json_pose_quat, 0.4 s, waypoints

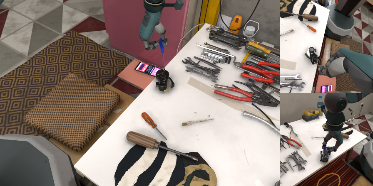R 683 -219 541, 49 -28 -83, -72 40 -56, 0, tips 28 42 123, 18 60 107, 4 48 120. Camera 80 -556 1086, 53 37 -76, 58 -82 0
{"arm": {"position": [0.683, -0.219, 0.541], "rotation": [0.144, -0.484, 0.824, -0.257], "gripper": 0.000, "thumb": [0.028, 0.042, 0.123], "index": [0.018, 0.060, 0.107], "middle": [0.004, 0.048, 0.120]}}

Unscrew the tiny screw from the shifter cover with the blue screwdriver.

{"arm": {"position": [0.683, -0.220, 0.548], "rotation": [0.128, -0.372, 0.871, -0.294], "thumb": [0.021, 0.045, 0.123], "index": [0.018, 0.059, 0.107], "middle": [0.004, 0.047, 0.120]}}
